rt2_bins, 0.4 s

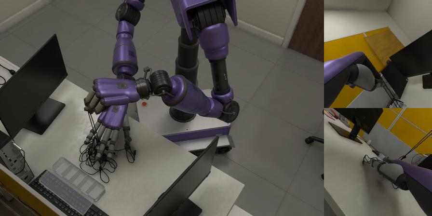R 512 481 709, 16 28 -95, 44 84 32, 88, tips 120 154 151, 60 256 162, 10 281 162, -40 260 162, -86 214 146. L 600 561 1126, 67 3 -74, -74 -3 -67, 0, tips 29 -64 220, 30 -84 218, 11 -79 109, -18 -75 98, -39 -73 89. Camera 471 1529 2286, -12 -62 -78, -98 17 2

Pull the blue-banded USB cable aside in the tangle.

0 128 128 128 128 128 128 123 128 128 128 128 128 128 128 128 128 127 128 129 128 128 128 133 125 118 128 137 126 255 128 128 128 128 128 128 128 128 128 128 128 128 128 128 128
